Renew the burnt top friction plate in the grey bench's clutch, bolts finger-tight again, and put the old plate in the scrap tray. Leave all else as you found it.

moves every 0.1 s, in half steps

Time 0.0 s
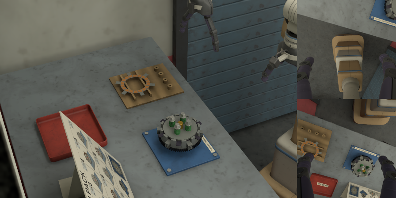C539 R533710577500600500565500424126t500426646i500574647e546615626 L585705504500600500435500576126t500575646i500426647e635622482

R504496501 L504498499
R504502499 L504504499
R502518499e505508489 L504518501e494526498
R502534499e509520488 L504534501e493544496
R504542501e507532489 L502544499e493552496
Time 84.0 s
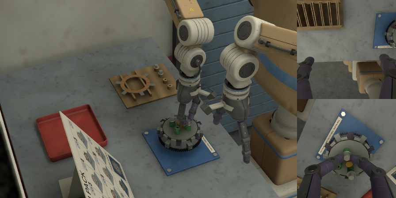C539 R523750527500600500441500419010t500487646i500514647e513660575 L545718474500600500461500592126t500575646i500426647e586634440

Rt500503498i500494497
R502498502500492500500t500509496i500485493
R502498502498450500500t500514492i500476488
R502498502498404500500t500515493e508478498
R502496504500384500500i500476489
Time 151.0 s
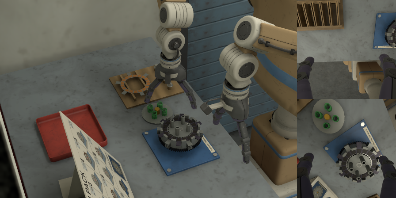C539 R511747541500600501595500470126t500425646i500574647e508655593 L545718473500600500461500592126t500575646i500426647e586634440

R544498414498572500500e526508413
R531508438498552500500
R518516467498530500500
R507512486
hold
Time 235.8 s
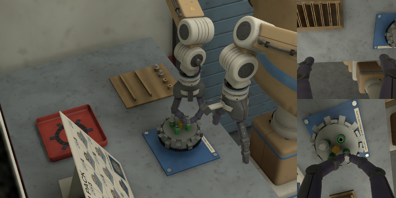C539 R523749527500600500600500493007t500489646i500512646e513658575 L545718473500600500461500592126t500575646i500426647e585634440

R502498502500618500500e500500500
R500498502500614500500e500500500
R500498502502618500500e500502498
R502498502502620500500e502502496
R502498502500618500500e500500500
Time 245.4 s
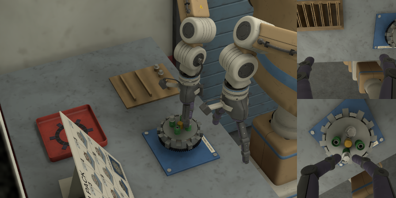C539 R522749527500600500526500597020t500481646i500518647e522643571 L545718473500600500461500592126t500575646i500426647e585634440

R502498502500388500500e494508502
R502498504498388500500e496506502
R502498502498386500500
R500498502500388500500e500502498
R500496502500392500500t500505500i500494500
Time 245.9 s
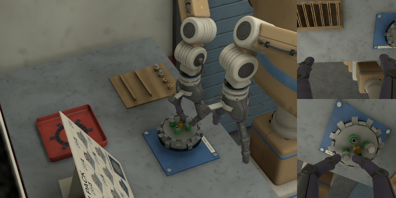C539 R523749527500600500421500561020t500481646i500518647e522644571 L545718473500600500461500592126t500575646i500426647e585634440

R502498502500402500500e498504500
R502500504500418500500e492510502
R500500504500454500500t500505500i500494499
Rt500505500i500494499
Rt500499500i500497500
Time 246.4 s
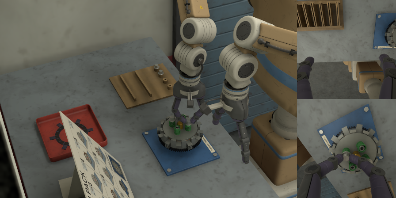C539 R523750527500600500400500507009t500487647i500512647e522644571 L545718473500600500461500592126t500575646i500426647e585634440

R502498502t500506497i500491496
R502498502500508500500t500512494i500482491
R502498502500550500500t500517492i500476487
R502498502500594500500i500477488
R502498502500612500500
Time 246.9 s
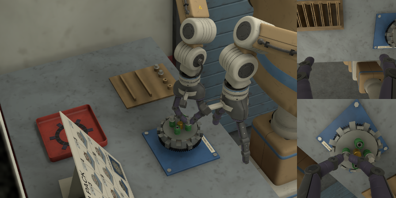C539 R523750527500600500406500533007t500487646i500511647e520646572 L545718473500600500461500592126t500575646i500426647e585634440

R502498502500618500500
R502498502500618500500
R502498502500618500500
R500498502500616500500
R500498502500618500500e490518504
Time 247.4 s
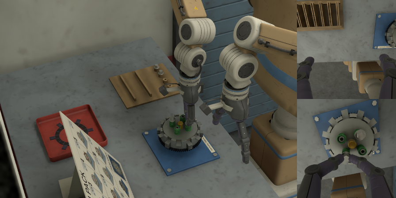C539 R523750527500600500499500600007t500488646i500511647e515653574 L545718473500600500461500592126t500575646i500426647e585634440

R500498502500618502500
R500498502500620502500
R500498502500618500500
R500498502500616500500e492516504
R500498502500618502500e498506500
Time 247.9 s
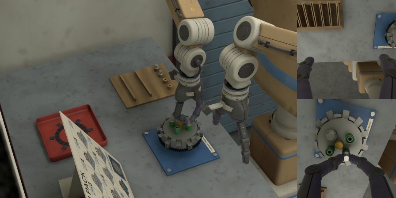C539 R523750526501600500590499544007t500488645i500511647e513658575 L545718473500600500461500592126t500575646i500426647e585634440

R500498504500618502500e500502500
R500498504500618500500e500500500
R500498504500618500500e500500500
R500498504502620500500e502500496
R500498504502618500500e502502496
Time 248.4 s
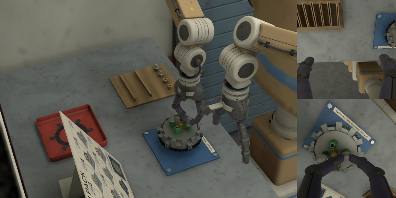C539 R523750526501600500585499448007t500488645i500511647e513659575 L545718473500600500461500592126t500575646i500426647e585634440

R500498504502618502500e502498498
R502498504500616502500e500500500
R502498504500616500500e500500500
R502498504502616500500t500512495i500481491
R502498504502616500500t500504499i500493498e500504498
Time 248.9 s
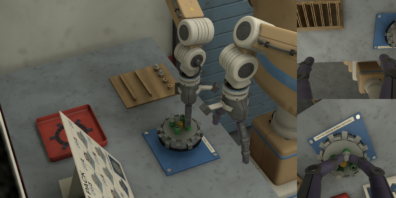C539 R523750526500600500479500402007t500488646i500511647e513659575 L545718473500600500461500592126t500575646i500426647e585634440

R502498504500608500500t500499500i500501500
R502498504500566500500t500497500i500503500e500500500
R502500502500522500500t500495500i500505500
R502498502
Rt500498500
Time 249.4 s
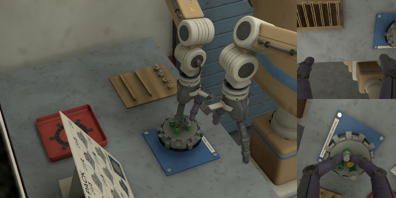C539 R523750527500600500433500426016t500483646i500516647e513659575 L545718473500600500461500592126t500575646i500426647e585634440

R502496502500492500500i500502500
R502498502500452500500
R502498502500410500500t500499500
R500496502500394500500
R502496502500392500500
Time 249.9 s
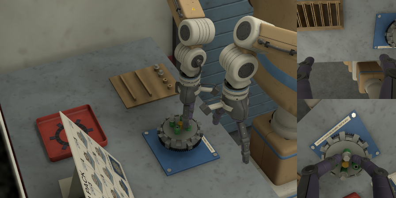C539 R523750527500600500473500404018t500482646i500517647e514657575 L545718473500600500461500592126t500575646i500426647e585634440

R502496502498388500500e512476495
R502496502500388500500
R500496502500390500500
R502496502500390500500
R502498502498388500500e514478493
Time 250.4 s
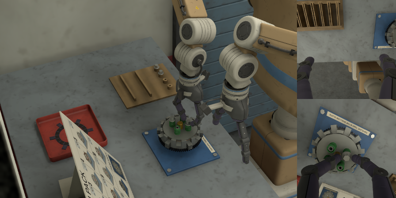C539 R523750527500600500571500429019t500482646i500517647e517651573 L545718473500600500461500592126t500575646i500426647e585634440

R500498502500388500500
R500496502500388500500
R502496502500388500500
R502498504500390500500e516480493
R502498504500388500500e510490496
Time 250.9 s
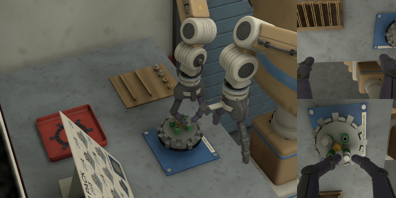C539 R523750527500600500593500537019t500482646i500517647e522645571 L545718473500600500461500592126t500575646i500426647e585634440

R502498502498388498500
R502498502498388498500e498502500
R500496502500388500500e496504500
R500498502500388502500
R502498502498390500500e498504500
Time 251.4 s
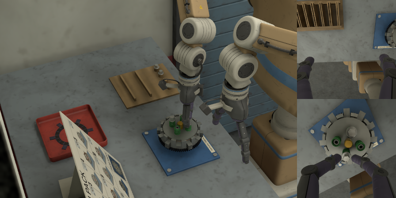C539 R522750527500600500513500599019t500482646i500517647e522644571 L545718473500600500461500592126t500575646i500426647e585634440

R502496502498388500500
R502498504500390500500e498504500
R502498504500388500500e496506500
R500498502500388500500e498504500
R500496502498390500500t500505500i500494500e500502498
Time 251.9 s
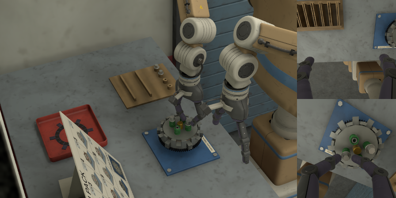C539 R522750527500600500419500559019t500482646i500517647e522644571 L545718473500600500461500592126t500575646i500426647e585634440

R502498502498404500500e498502500
R502500502500420500500t500505500i500494500e496508498
R502500502500454500500t500505500i500494499 L502498502
R502498502500484500500t500501500i500498499
Rt500506497i500489495
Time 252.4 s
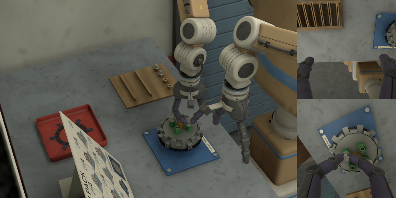C539 R523750527500600500400500505009t500487647i500512647e522645571 L545718473500600500461500592126t500575646i500426647e585634440

Rt500512494i500481491
R502498502500508500500t500516492i500475487
R502498502500548500500i500476488
R502498502500592500500
R502498502500612500500
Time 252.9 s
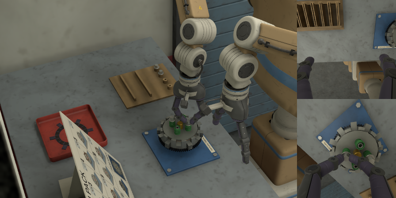C539 R523750527500600501404500529007t500488645i500511646e520647572 L545718473500600500461500592126t500575646i500426647e585634440

R502498502500614500500
R502498502500612500500
R502498502500614500500
R500498502500614500500
R500498502500614500500
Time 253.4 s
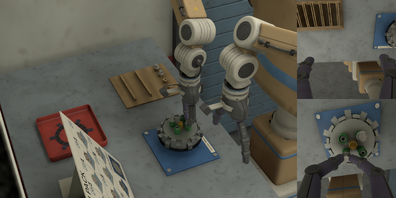C539 R523750527500600501491500600007t500488645i500511646e516653574 L545718473500600500461500592126t500575646i500426647e585634440

R500498502500616502500e490518504
R500498502500612502500
R500498502500612500500
R500498502500614500500
R500498502500612502500e498504502
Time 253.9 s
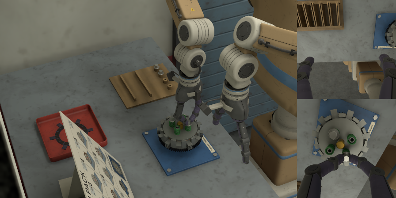C539 R523750527501600500584499554007t500488645i500512647e513659575 L545718473500600500461500592126t500575646i500426647e585634440

R500498502500614502500
R500498504500612502500e500494502
R500498504500614500500
R500498504500612500500e500500500
R500498504500614502500
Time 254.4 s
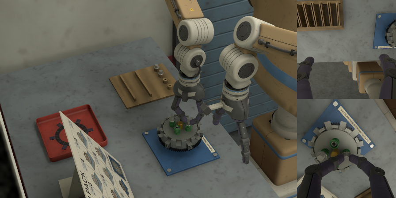C539 R523750526501600500587499451007t500488645i500512647e513659575 L545718473500600500461500592126t500575646i500426647e585634440

R500498504502614502500e502496498
R500498504502614500500
R500498504500614500500e502498498
R500498504500614502500t500511495i500481491
R502498504502604502500t500504499i500493498e500504498
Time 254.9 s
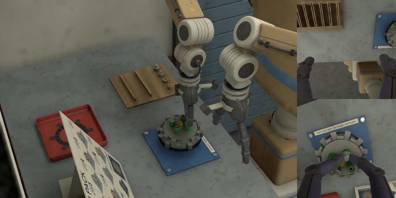C539 R523750527500600500497500400007t500488645i500512647e513659575 L545718473500600500461500592126t500575646i500426647e585634440

R502498504502588500500t500499500i500501500e504494496
R502498504500552500500t500497500i500503500
R502498502500518500500t500495500i500505500
R502498502
Rt500498500i500503500
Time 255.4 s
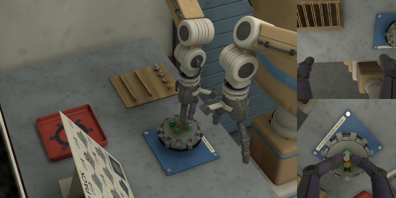C539 R523750527500600500456500410016t500483646i500516647e513659575 L545718473500600500461500592126t500575646i500426647e585634440

R502494504500498500500
R500472510500494500500t500499500
R497454524500482500500
R487464565498452500500e485462563
R479482607500422500500
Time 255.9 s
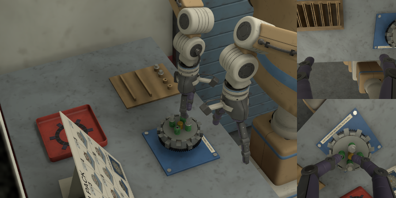C539 R522744530500600500466500406019t500482646i500518647e512653582 L545718473500600500461500592126t500575646i500426647e585634440

R474492629500404500500
R474500631500400498500
R474506631502402498500
R474510629502404500500e502502620
R476512629502404500500e514504619
